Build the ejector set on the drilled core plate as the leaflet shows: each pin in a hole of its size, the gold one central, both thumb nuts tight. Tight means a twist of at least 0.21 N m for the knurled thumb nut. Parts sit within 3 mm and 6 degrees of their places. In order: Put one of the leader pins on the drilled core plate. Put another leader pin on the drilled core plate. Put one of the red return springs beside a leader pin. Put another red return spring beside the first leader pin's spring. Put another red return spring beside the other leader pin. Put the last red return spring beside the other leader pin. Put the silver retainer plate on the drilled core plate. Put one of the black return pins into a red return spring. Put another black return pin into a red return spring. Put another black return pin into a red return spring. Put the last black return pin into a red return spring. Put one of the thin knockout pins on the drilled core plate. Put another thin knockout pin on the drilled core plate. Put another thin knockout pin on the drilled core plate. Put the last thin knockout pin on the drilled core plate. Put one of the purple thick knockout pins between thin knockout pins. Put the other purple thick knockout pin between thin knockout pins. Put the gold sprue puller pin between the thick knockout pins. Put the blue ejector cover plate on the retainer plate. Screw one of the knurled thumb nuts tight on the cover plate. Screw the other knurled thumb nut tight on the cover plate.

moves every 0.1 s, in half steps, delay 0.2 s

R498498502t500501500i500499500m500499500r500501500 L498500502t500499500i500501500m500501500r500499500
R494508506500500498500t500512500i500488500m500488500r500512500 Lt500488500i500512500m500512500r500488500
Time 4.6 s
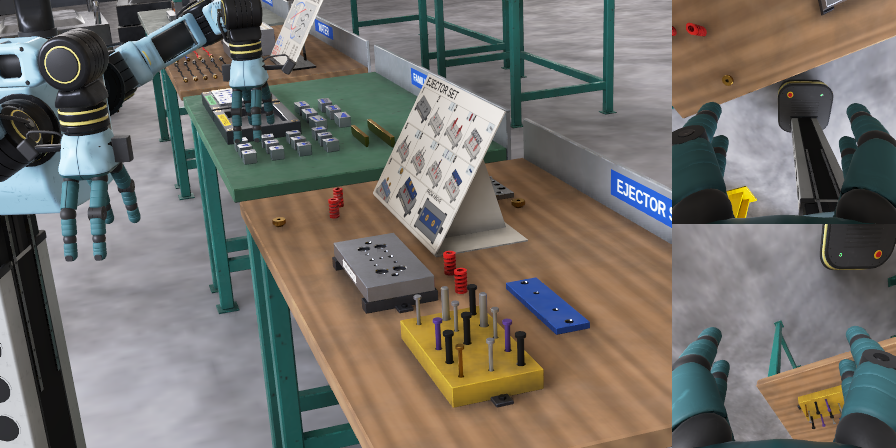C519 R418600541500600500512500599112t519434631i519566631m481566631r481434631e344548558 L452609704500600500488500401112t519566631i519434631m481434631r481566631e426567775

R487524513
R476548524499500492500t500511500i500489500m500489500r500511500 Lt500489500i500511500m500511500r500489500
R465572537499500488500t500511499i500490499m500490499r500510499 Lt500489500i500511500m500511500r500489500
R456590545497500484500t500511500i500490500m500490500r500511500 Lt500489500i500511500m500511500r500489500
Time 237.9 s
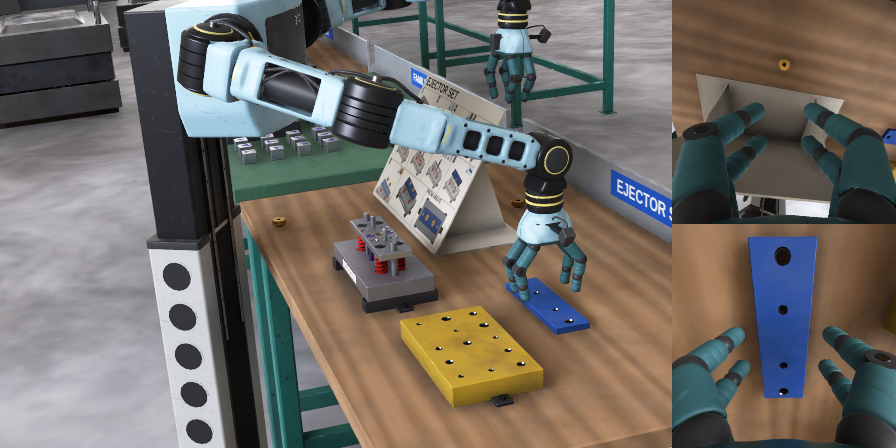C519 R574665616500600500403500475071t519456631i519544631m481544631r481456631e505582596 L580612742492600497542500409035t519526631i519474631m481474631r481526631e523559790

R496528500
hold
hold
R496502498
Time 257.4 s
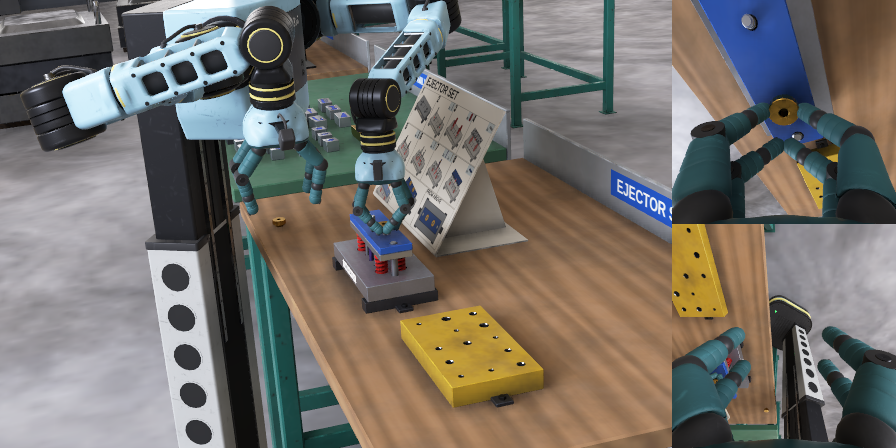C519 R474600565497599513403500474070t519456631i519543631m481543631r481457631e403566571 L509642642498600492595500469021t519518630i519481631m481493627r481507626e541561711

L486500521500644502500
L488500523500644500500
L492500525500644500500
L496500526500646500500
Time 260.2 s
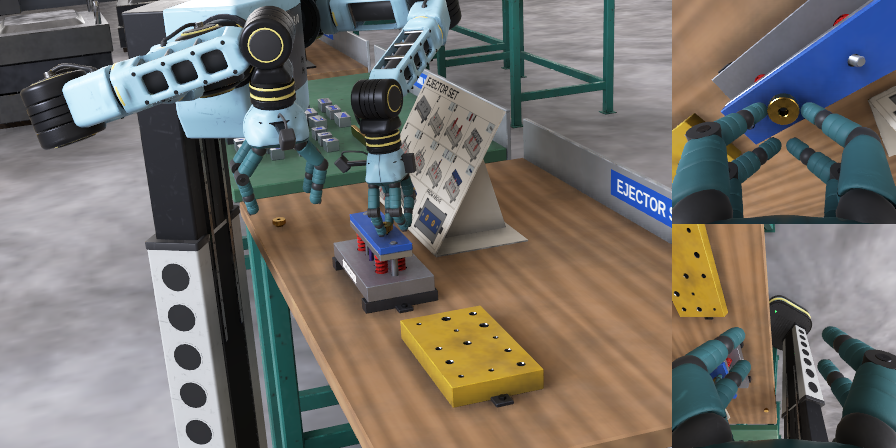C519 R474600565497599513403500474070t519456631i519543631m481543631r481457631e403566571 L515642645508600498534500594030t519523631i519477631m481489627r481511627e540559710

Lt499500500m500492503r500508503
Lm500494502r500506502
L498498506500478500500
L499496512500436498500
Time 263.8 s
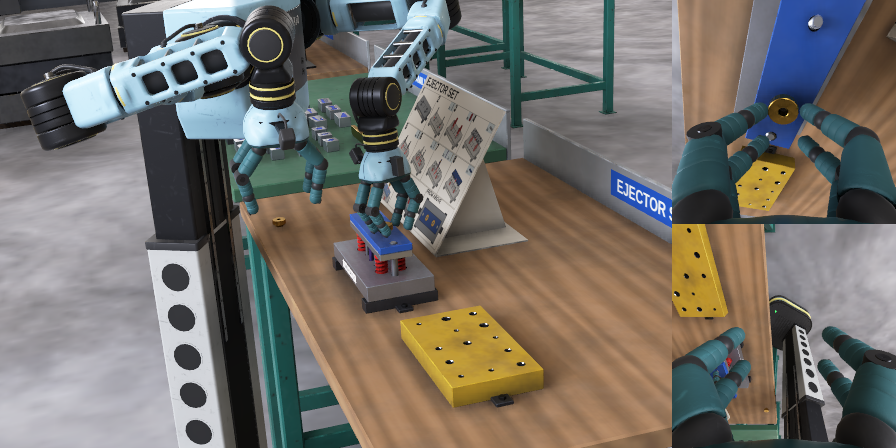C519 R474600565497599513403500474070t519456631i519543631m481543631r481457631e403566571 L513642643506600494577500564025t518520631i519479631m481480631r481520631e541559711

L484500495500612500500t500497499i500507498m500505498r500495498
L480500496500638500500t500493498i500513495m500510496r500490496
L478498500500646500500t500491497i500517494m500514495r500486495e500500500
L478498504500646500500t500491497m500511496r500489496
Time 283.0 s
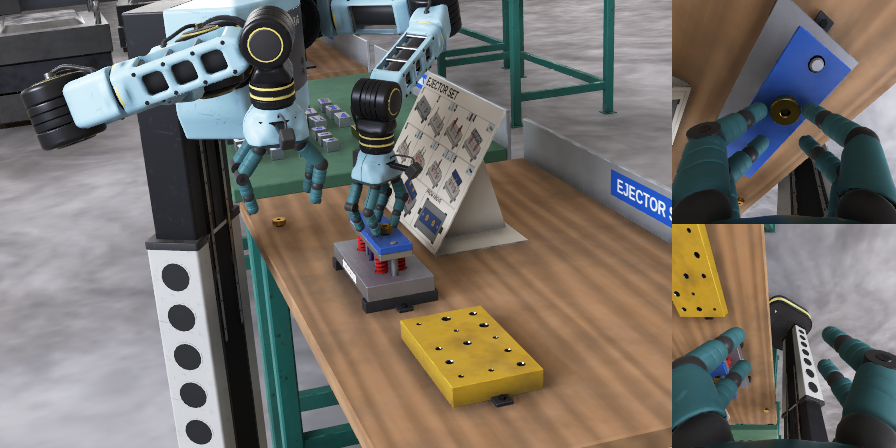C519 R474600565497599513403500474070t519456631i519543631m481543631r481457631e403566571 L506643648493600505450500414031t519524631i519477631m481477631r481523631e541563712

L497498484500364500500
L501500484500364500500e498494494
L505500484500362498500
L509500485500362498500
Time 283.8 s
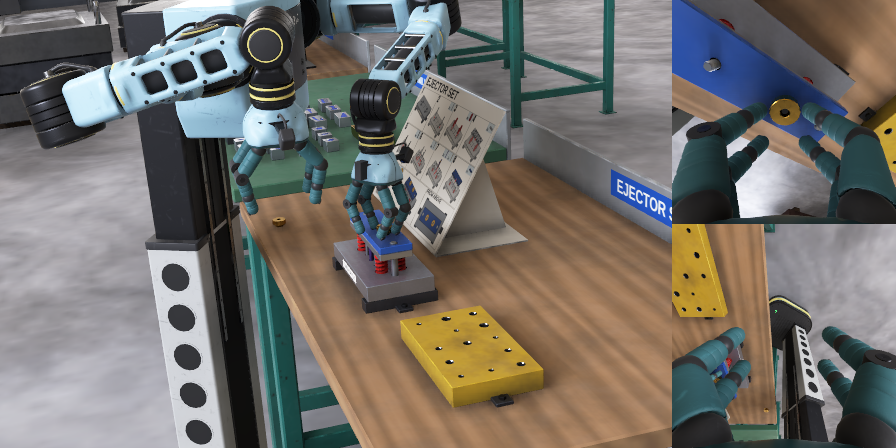C519 R474600565497599513403500474070t519456631i519543631m481543631r481457631e403566571 L508643642496600493590500456031t519524631i519477631m481477631r481523631e541561711

L518500501500364500500
L518500505500364500500e498492496
L517498509500362500500
L515498509500384500500t500494500i500506500m500505500r500494500
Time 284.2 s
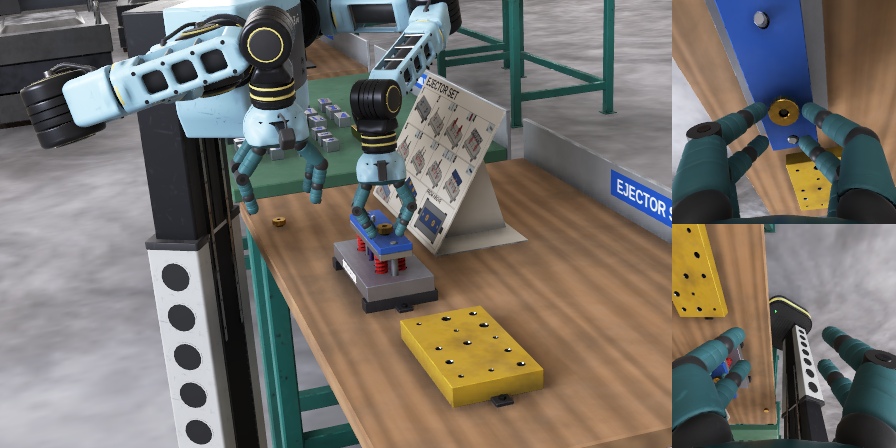C519 R474600565497599513403500474070t519456631i519543631m481543631r481457631e403566571 L511643642502600492595500531031t519524631i519477631m481477631r481523631e541561711

L509498507500422500500
Lt500494500i500506500r500494500
L500500504500488500500t500498499i500502499m500501500r500498499
L496500500500524500500t500491496i500513495m500511496r500488495
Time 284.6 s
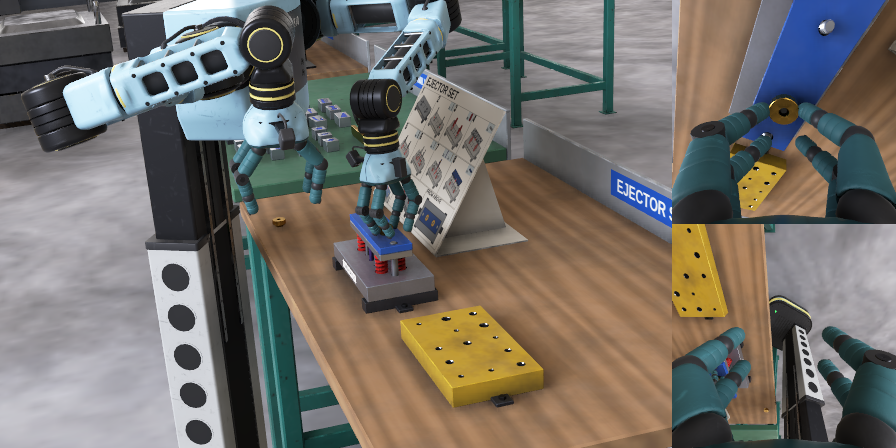C519 R474600565497599513403500474070t519456631i519543631m481543631r481457631e403567571 L513643643505600494574500567023t519519632i519480632m481481631r481518631e541560711

L490500497500570500500t500485494i500523490m500520492r500479491
L484498495500610500500t500484493i500526488m500522490r500478490
L480498498500632500500t500484494m500515493r500486493
L478498502500640500500t500485495i500523490m500509496r500492496
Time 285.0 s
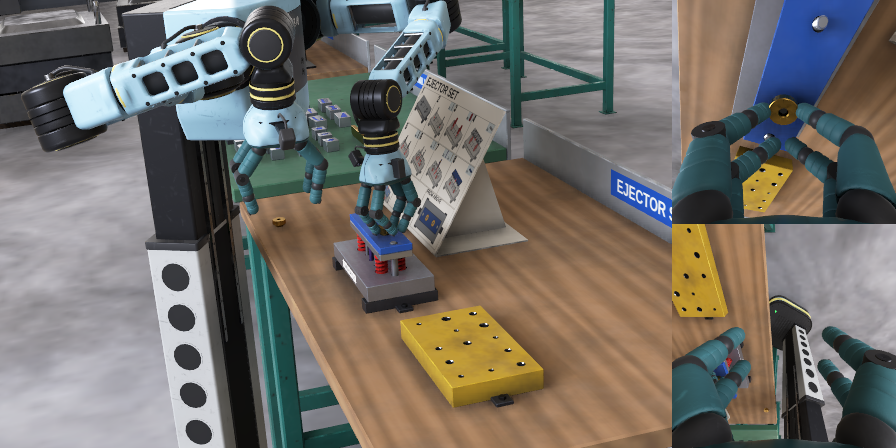C519 R474600565497599513403500474070t519456631i519543631m481543631r481457631e403567571 L512643642503600492594500535020t519518630i519481631m481493627r481505626e541561711

L478498504500642500500t500487495i500522491m500507497r500494497
L479498508500642500500t500488496i500520492m500506498r500495498
L479498514498642500500i500519493m500505498r500496498
L481498518498642500500t500489496i500518493m500504498r500497498
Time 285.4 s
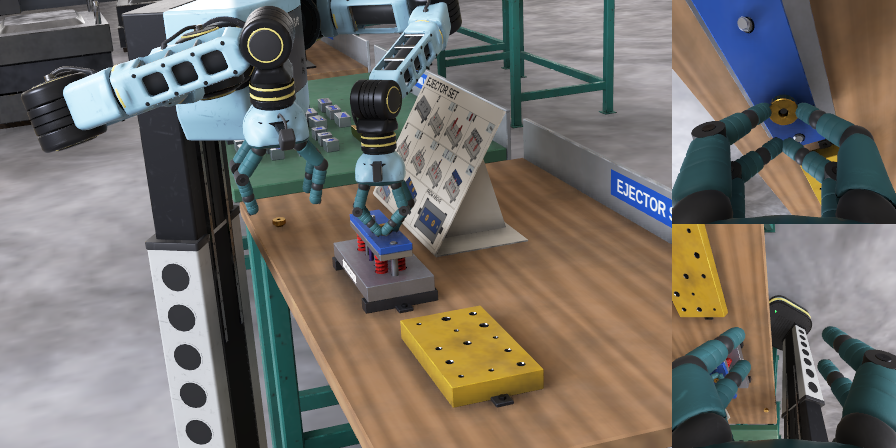C519 R474600565497599513403500474070t519456631i519543631m481543631r481457631e403567571 L509643642497600493594500467020t519518631i519481631m481493627r481505626e541562711

L483498519500642500500t500490497i500517494m500503499r500498499
L488498521500644500500i500516494m500502499e498500494
L492498523500644500500e498500494
L498498524500642500500i500515495r500498500e498500496
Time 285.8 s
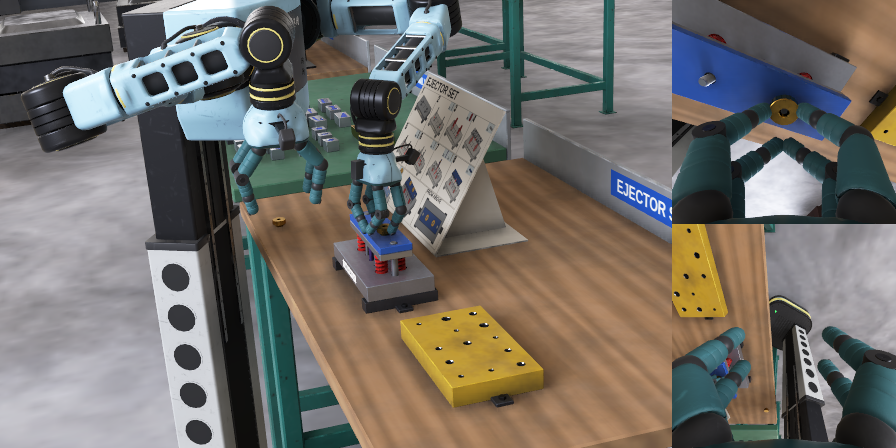C519 R474600565497599513403500474070t519456631i519543631m481543631r481457631e403567571 L506643645492600497532500405020t519518631i519482631m481493627r481506627e541562712

L502500524500642500500m500501499r500499500e500498500
L504498522500618500500t500484494i500524490m500510495r500490495
L503498514500576500500t499476489i500535481m500521487r500479487
Lt499474487i500536478m500523485r500478485
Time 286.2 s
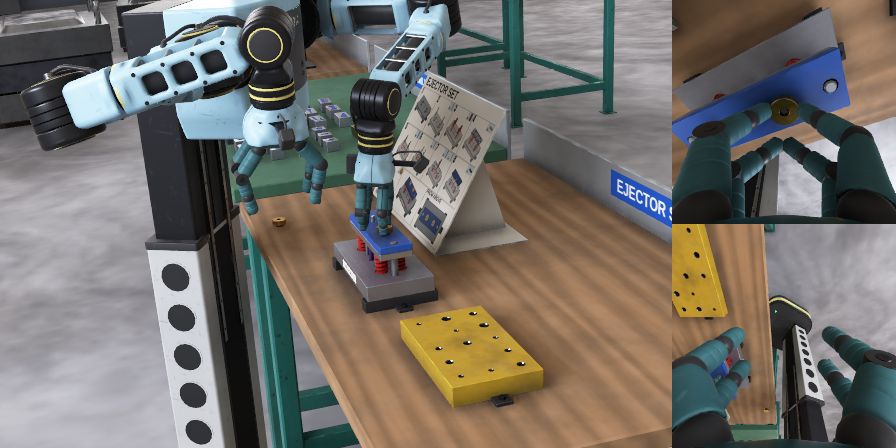C519 R474600565497599513403500474070t519456631i519543631m481543631r481457631e403566571 L506643648492600503466500406020t519518631i519482631m481493627r481505627e541562712

Lt500473487i500537478r500478485
L498498504
Lm500522486
hold
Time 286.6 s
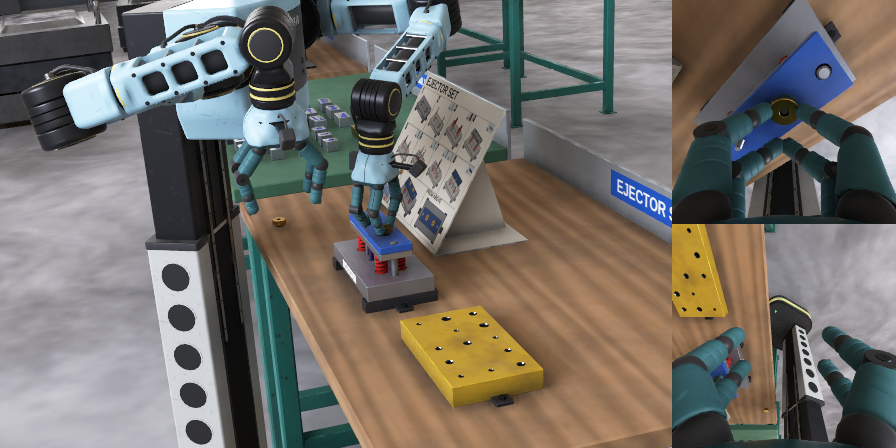C519 R474600565497599513403500474070t519456631i519543631m481543631r481457631e403566571 L506643648492600504451500413019t519518631i519483631m481494627r481504626e541562712

L498498504500500500500
hold
L498498504500502500500
L500498506500514500500
L501498508500530500500
L503498508500540500500
L503498510500546500500
L505498510500548500500
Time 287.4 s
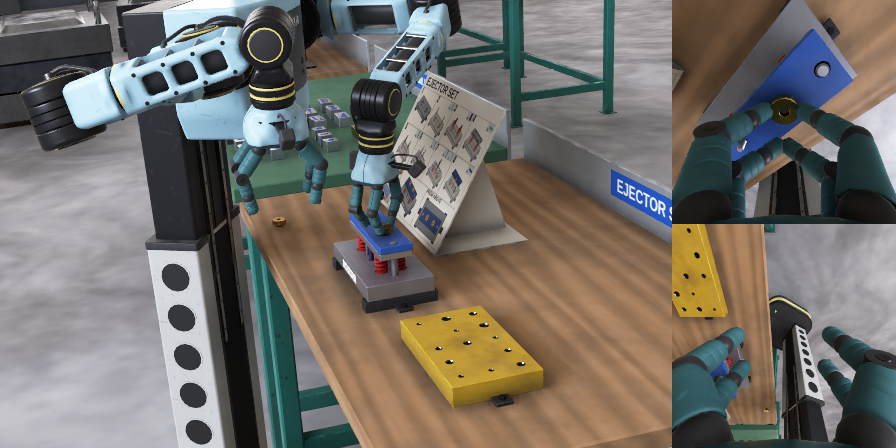C519 R474600565497599513403500474070t519456631i519543631m481543631r481457631e403566571 L506643649493600505441500420019t519518631i519483631m481494627r481504626e541562711

L505498508500548500500
L505498508500548500500
L505498508500548498500
L505498508498548498500
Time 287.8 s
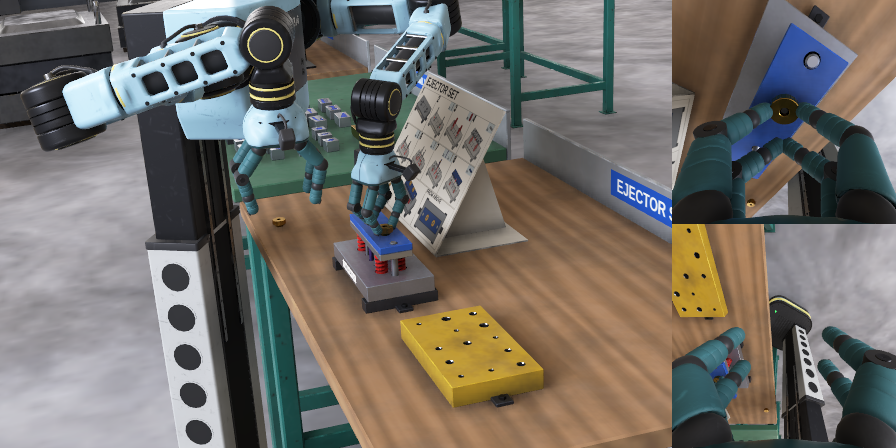C519 R474600565497599513403500474070t519456631i519543631m481543631r481457631e403566571 L507643650494600507421500438019t519518631i519483631m481494627r481504626e541562711

L505498508498548500500
L506498506500548500500
L506498506500548500500
L506498506500546500500
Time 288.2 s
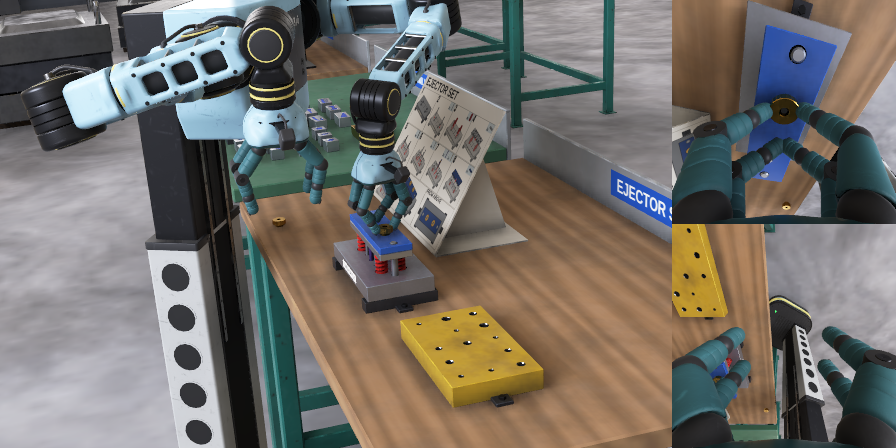C519 R474600565497599513403500474070t519456631i519543631m481543631r481457631e403566571 L508643650496600508409500459019t519518631i519482631m481494627r481504626e541562711

L506498506500546500500
L506498504500548500500
L506498504500548500500
L506498504500548500500
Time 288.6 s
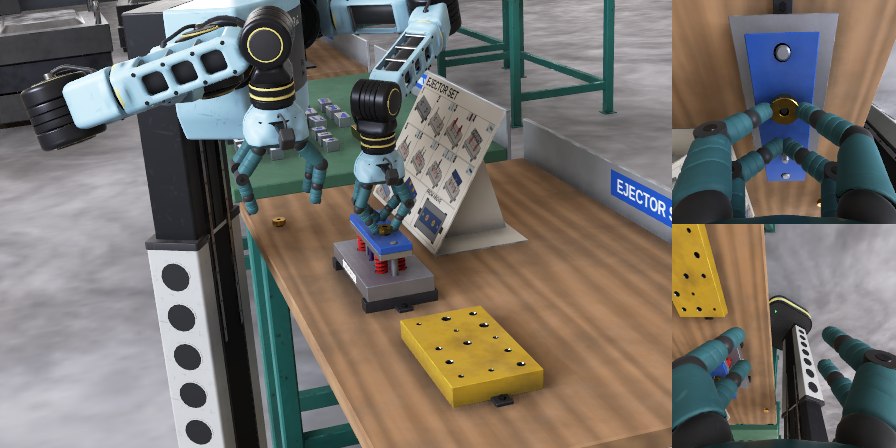C519 R474600565497599513403500474070t519456631i519543631m481543631r481457631e403566571 L509643651498600509401500484019t519518631i519483631m481494627r481504626e541562711

L506498504500548500500
L506498502498548500500
L506498502498548500500
L506498502498548500500
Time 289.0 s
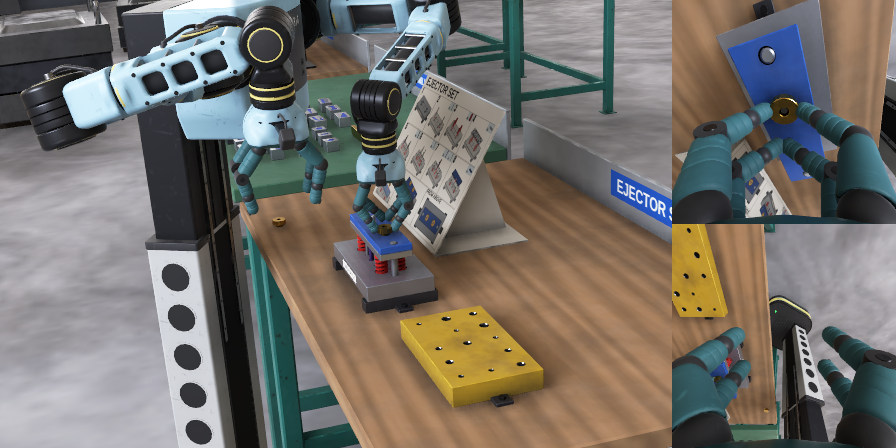C519 R474600565497599513403500474070t519456631i519543631m481543631r481457631e403566571 L511643651501600509401500515019t519518631i519482631m481494627r481504626e541561711

L506498502500548500500
L506498500500548500500
L506498500500548500500
L506498500500548500500t498474488i501537478
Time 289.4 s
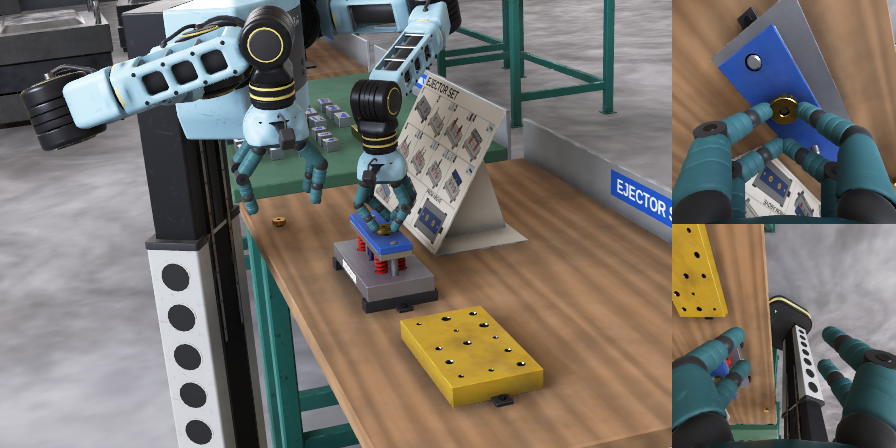C519 R474600565497599513403500474070t519456631i519543631m481543631r481457631e403566571 L512643650503600508407500538019t520518631i519482631m481494627r481504626e541561711

L504498500500548500500i501537478
L504498498500548500500i501537478
L504498498500546500500i501537478
L504498500498538500500i502537478
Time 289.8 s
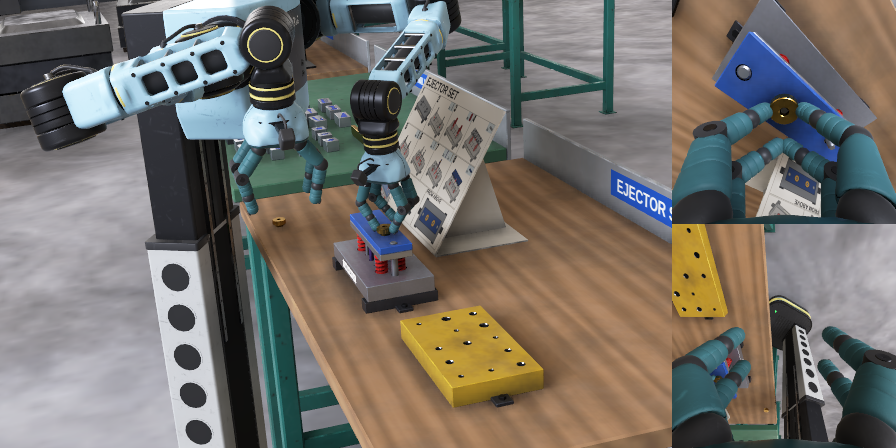C519 R474600565497599513403500474070t519456631i519543631m481543631r481457631e403566571 L513643650505600507421500561019t519518631i519482631m481494627r481504626e541561711

L498500504500492500500i502537478
Li502537478
Li502538478
Li502537478
